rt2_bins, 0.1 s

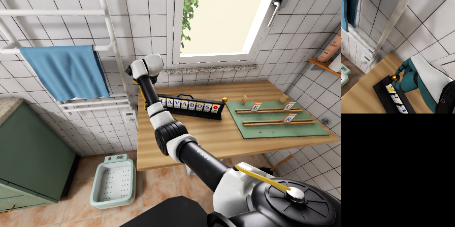R 694 -219 125, 0 0 -100, 99 -13 0, 11, tips 13 29 125, 17 64 125, 7 45 69, -10 42 61, -22 41 56. Base. Camera 91 -41 570, 62 -33 -72, -45 -89 2

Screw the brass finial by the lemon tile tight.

0 128 128 128 128 128 128 214 127 126 128 127 131 128 128 128 128 128 128 128 128 128 128 128 128 128
